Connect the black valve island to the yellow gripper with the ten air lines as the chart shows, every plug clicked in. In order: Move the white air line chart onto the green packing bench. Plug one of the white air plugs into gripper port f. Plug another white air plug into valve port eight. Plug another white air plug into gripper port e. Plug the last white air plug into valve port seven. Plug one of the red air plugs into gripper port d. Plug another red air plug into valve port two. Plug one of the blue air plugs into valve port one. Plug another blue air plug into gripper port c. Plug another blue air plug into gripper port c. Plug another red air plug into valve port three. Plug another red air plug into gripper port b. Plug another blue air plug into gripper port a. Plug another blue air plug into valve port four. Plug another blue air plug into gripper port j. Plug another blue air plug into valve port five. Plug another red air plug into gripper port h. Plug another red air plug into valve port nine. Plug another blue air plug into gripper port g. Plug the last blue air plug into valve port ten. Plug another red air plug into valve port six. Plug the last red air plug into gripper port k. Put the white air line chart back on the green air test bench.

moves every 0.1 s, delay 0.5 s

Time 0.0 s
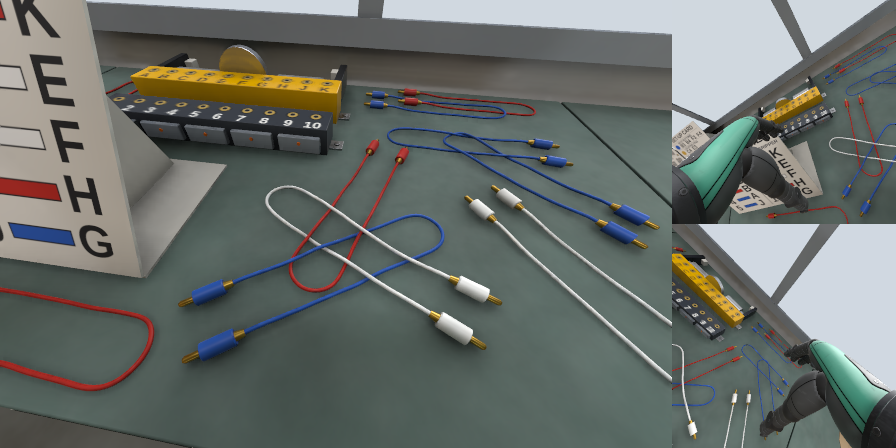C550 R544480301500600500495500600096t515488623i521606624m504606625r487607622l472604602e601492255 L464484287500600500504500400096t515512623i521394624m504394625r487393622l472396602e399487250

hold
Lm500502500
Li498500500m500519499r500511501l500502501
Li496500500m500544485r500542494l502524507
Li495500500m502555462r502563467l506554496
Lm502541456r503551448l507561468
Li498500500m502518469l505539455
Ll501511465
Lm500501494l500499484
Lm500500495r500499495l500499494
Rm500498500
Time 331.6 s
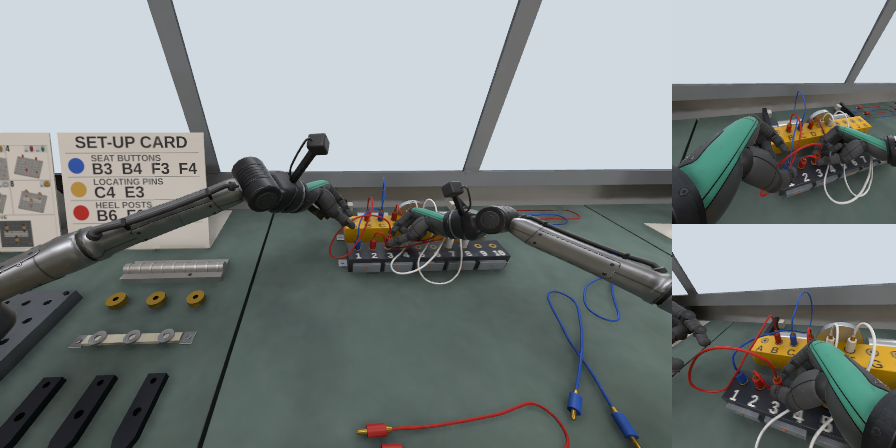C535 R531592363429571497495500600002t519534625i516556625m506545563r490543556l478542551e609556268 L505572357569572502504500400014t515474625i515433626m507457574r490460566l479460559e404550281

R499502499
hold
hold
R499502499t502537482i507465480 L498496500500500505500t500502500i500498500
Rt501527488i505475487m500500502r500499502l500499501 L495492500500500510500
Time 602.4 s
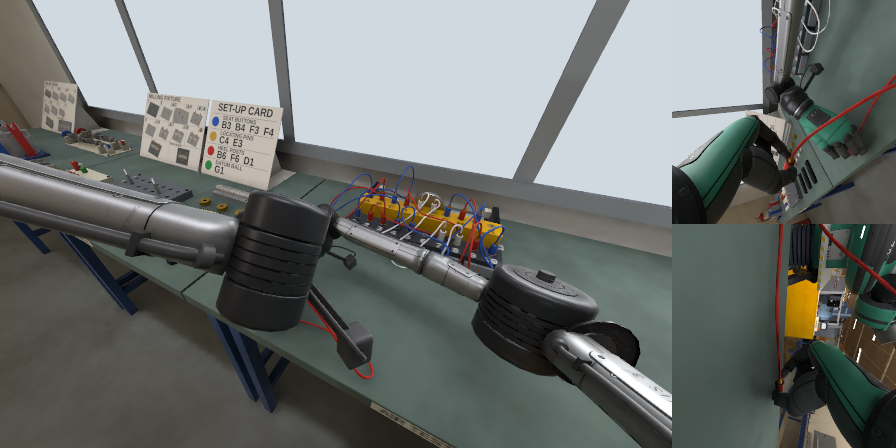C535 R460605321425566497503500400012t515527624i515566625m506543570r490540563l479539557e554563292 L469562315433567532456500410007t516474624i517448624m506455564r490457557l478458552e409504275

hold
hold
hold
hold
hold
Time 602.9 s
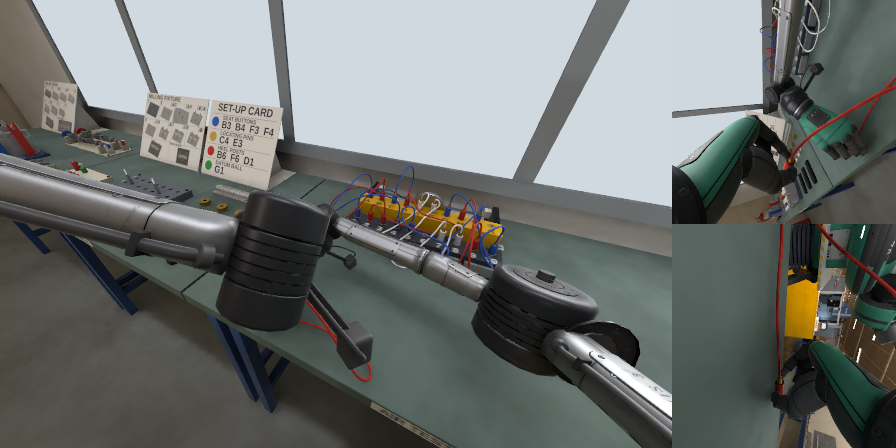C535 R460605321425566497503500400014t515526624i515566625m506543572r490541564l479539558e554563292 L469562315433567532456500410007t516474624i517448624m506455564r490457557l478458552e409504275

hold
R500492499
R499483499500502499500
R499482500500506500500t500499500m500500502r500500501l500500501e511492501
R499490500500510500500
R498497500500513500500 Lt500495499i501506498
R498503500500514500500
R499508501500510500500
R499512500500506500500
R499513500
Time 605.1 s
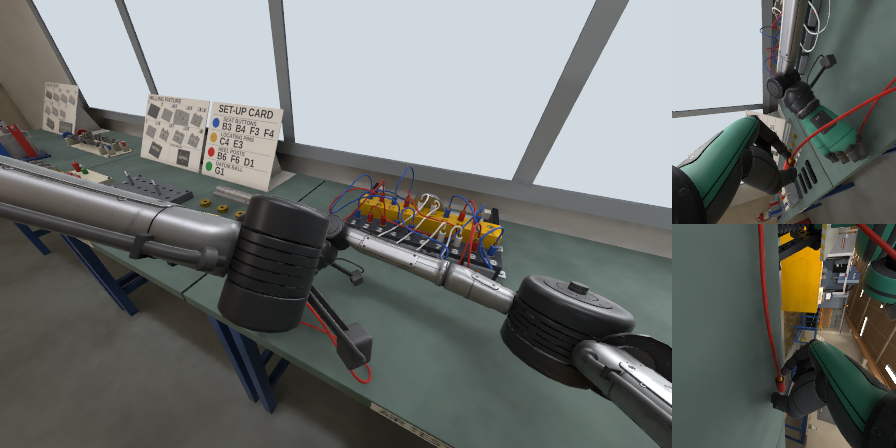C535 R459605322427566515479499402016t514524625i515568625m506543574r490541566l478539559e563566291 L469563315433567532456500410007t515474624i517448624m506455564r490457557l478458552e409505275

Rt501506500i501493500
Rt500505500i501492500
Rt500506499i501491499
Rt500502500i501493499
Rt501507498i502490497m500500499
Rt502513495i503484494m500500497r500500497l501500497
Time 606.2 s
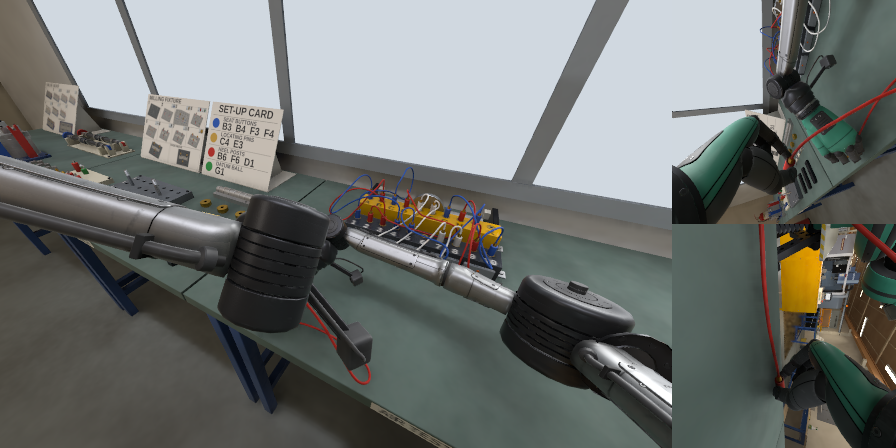C535 R459605322427566515480499402002t515535625i515560626m506543573r491541565l479539559e563566291 L469563315433567532456500410007t515474624i517448624m506455564r490457557l478458552e409505275

Rm500500497r500501497l500500498
hold
Rm500500497r500501497l500501498
hold
Rm500500497r500501498l500501498
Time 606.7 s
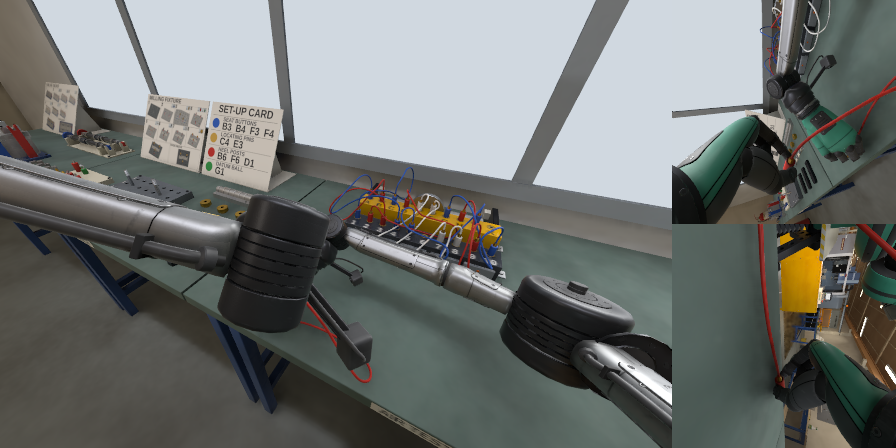C535 R459605322427566515479499402001t515535624i515559626m507544569r490540561l479539555e563566291 L469563315433567532456500410007t515474624i517448624m506455564r490457557l478458552e409505275

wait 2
R501497502m500501499r499501499l500501499
R502492503500502499500
R505485506499506497500t502514496i503484495e509488503
R509480509497511495500t501510498i502489497e514483504
R514480513496518491500t501509497i502491497l500500501
R517482516494524489500i501491497m500500501r500500501
R519482517493526489500l501500501
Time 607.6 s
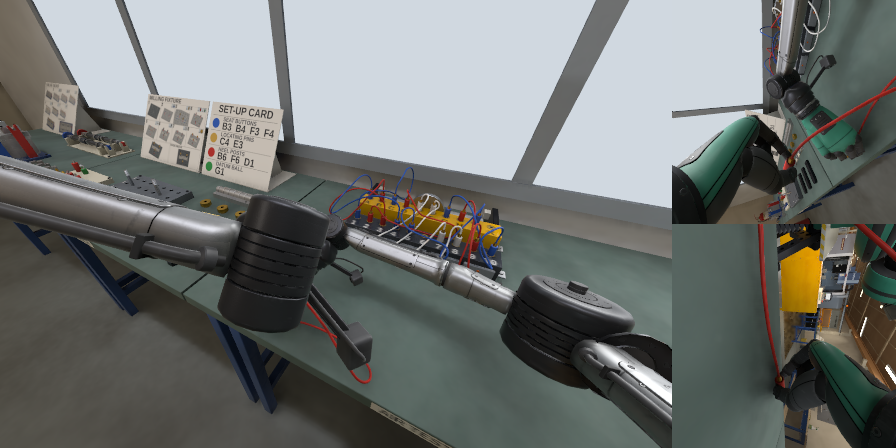C535 R459605322427567515479499402002t515535624i516559626m507544563r490543556l478541551e563565291 L469563315433567532456500410007t515474624i517448624m506455564r490457557l478458552e409505275

R519481517491527489500 L500500500
R520480516489528490500e515472500 L499499501499499498500
R520479514488528491500e514471499 L499497502497498494500
R521478513487527492500t501510497i501490497e512473498 L498495503496497490500
R521478512487527493500t501509498 L497494504495496486500
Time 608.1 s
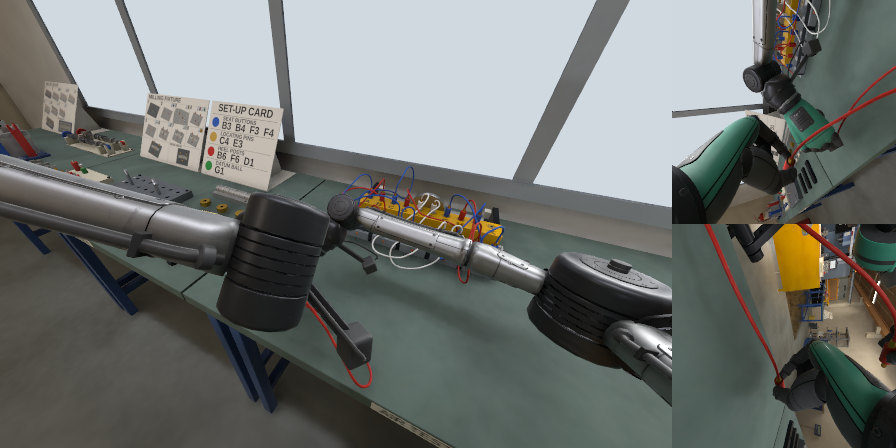C535 R465596328442577528454498411003t515534625i516559626m507545563r490543556l478541551e570557292 L469562315433567532456500410007t515474624i517448624m506455564r490457557l478458552e409505275

R520477512487528494500t501510497 L496493505494494484500
R520478512486528494500i501491497 L495493506493494482500
R520478511486528495500 L495493507493494482500
R518478509486528497500e506478496 L495492507493494482500
R515478505486527501500e509481494 L496491508494494481500e483508487
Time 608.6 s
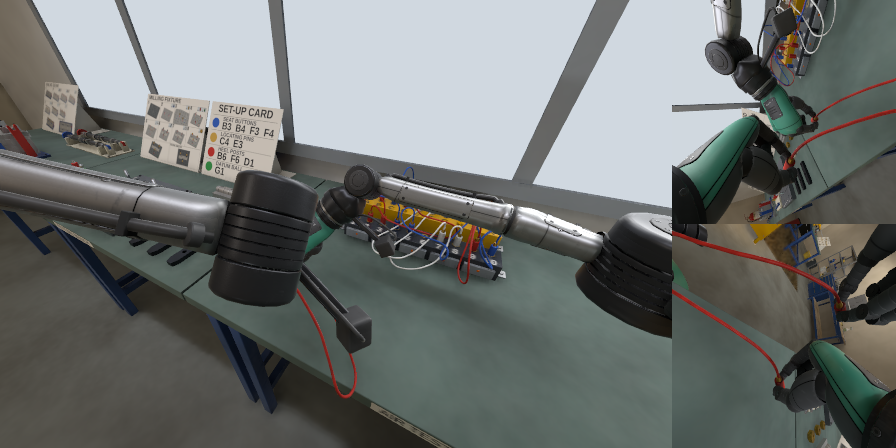C535 R477587337474591532416496445003t515534624i516559626m507545564r490543557l478541552e578543292 L469562316438573528459500409007t515474624i517448624m506455564r490457557l478458552e406506274

R514479501486527504500e513485492 L496490508495494481500
R513479499486527505500e514487491 L496489509496494481500
R513479499486528506500e515488490 L495489509497494481500
R513479498486528506500e515488489 L495490509497494481500
R513480498486527506500e515488488 L495490509496494481500
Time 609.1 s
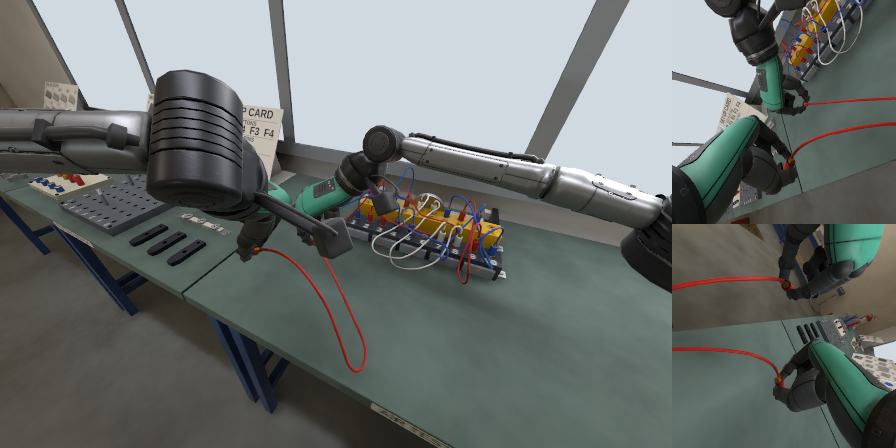C535 R489576342497599515400497495002t515535624i515560626m507545564r490543557l478541552e582532290 L468559318462592512469500405007t515474624i517448624m506455564r490457557l478458552e395512268

R512479498486527507500e513486488 L496490510496494481500
R512481497486527508500 L497492510496494481500
R512482496488527509500 L499492511498493481500
R511485495490528510500 L501495512498493481500
R510486495493528512500 L504497513499494481500
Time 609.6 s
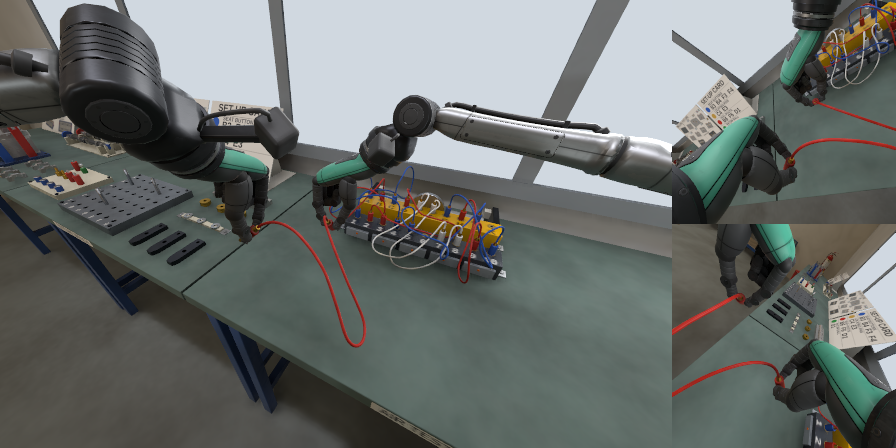C535 R496564341488599490414495551002t515535624i515560626m507545564r490543557l478541552e591523284 L467553323500600501482501402007t515474624i517448624m506455564r490457557l478458552e385518260

R508486494494527514500i502490497 L505497513500494481500
R507488493494526514500t502509498e517493480 L505498513500494482500t502494499i501507497
R507489493495524512500 L504498512499495483500i501506498
R505491495496519509500 L503498509499496487500
R503494497497513506500 L502498506500497492500t501494499
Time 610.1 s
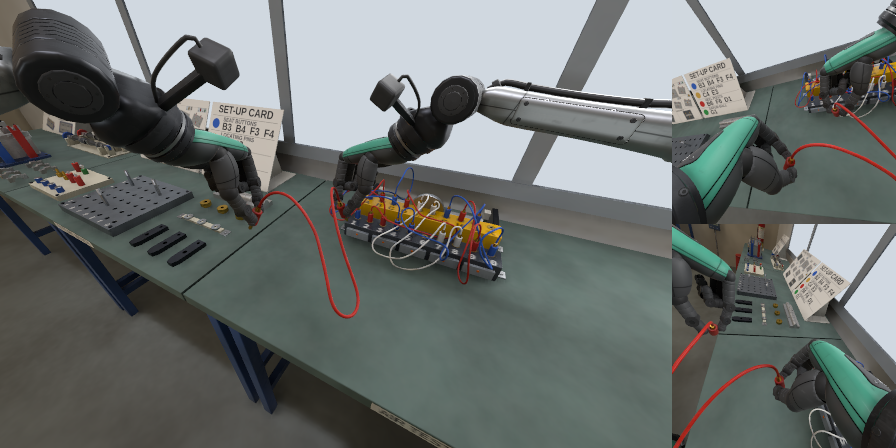C535 R502554339464591481451499587002t515535624i515560626m507545564r490543557l478541552e600519275 L468550330534594498494500400007t515474624i517448624m506455564r490457557l478458552e381524257

R502497498499506503500
R501499499500502501500
hold
hold
hold
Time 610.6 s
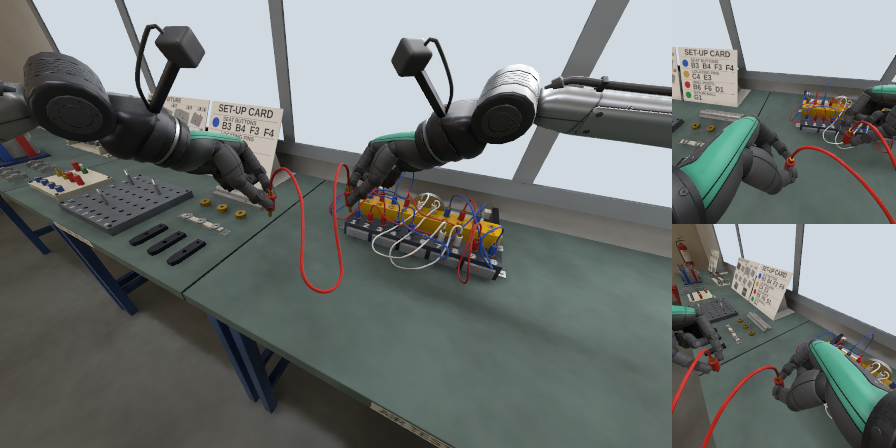C535 R504548337441580495491500600003t516534625i516559626m507545564r490543557l478541552e607516268 L471548336560580501503499400008t516474624i517448625m506455564r490457557l478458552e380528256

hold
hold
R501500500
hold
hold
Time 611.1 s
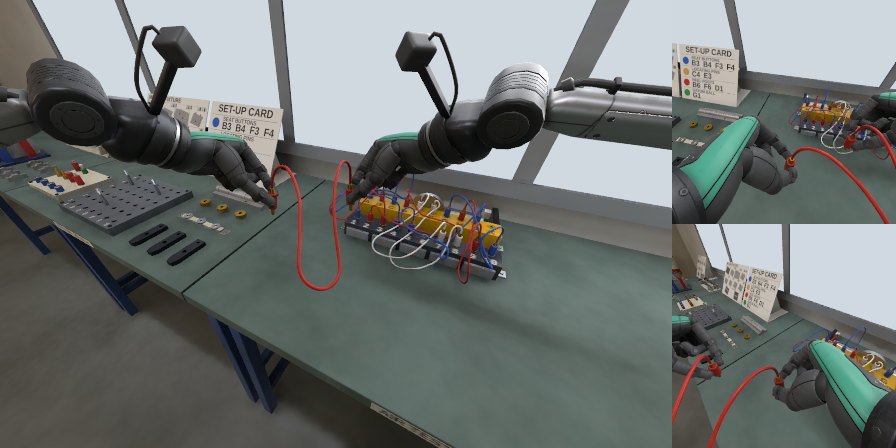C535 R504548336439579497495501600003t516534625i516559626m507545564r490543557l478541552e607516267 L471548336561579502504499400008t515475624i517449625m506455564r490457557l478458552e380528256

R500499499
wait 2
B500499499
B502500493
B505501481
B509501466
B513501453
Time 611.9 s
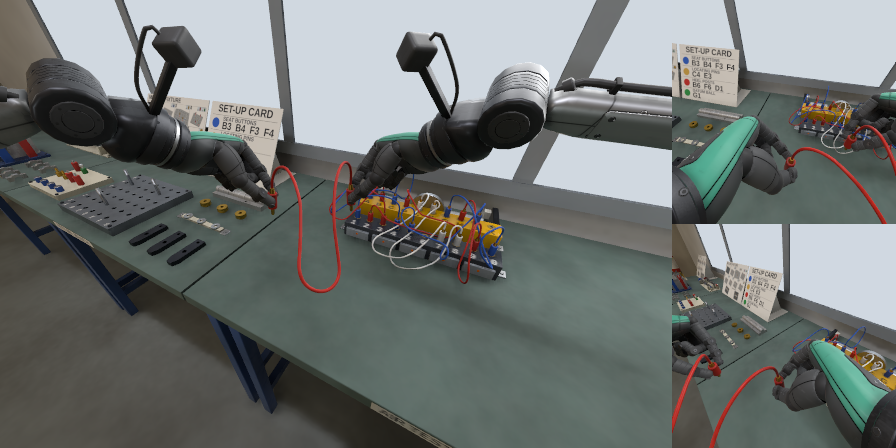C535 R505548336439579497495501600003t516534625i516559626m507545564r490543557l478541552e607516267 L471548336561579502504499400008t515475624i517449625m506455564r490457557l478458552e380528256

B516502441
B518502433
B519501428
Ri501491497 B520501427
B520502428
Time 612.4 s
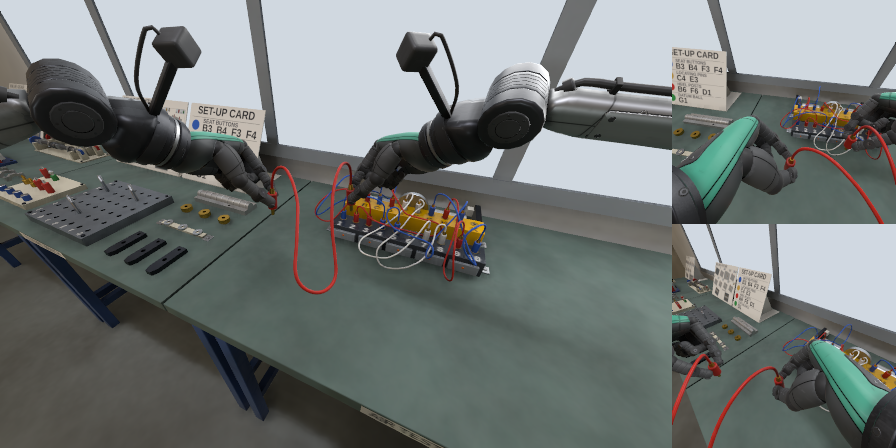C535 R505548336439579497495501600003t516534625i516559626m507545564r490543557l478541552e607516269 L471548336561579502504499400008t515475624i517449625m506455564r490457557l478458552e379528253

B518502433
B515502442
B513501454
B509501467
B505501481
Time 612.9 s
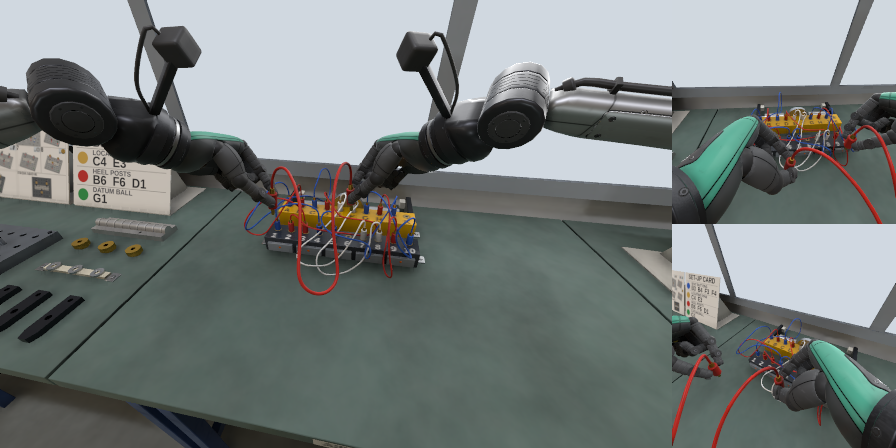C535 R505548336439579497495501600003t516534625i516559626m507545564r490543557l478541552e607516267 L471548336561579502504499400008t515475624i517449625m506455564r490457557l478458552e379528256

hold
L499499498
hold
L501500500500500499500
hold
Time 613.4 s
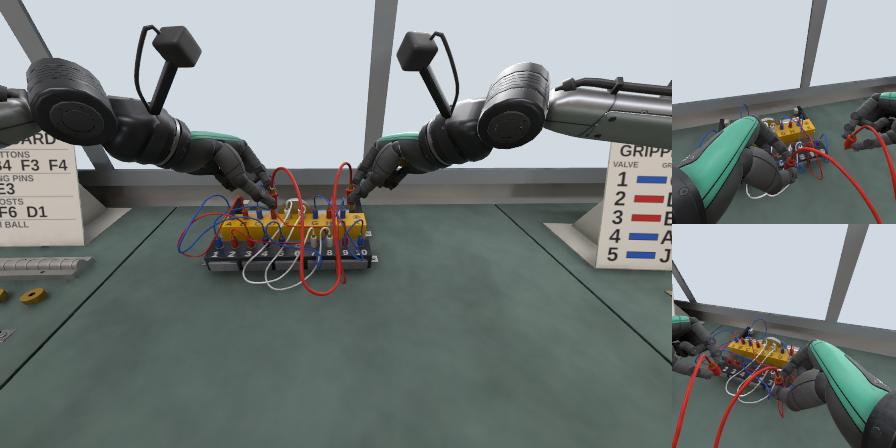C535 R505548336439579496495501600003t516534625i516559626m507545564r490543557l478541552e607516266 L471548336561579501504499400008t515475624i517449625m506455564r490457557l478458552e379528255

hold
hold
hold
hold
hold
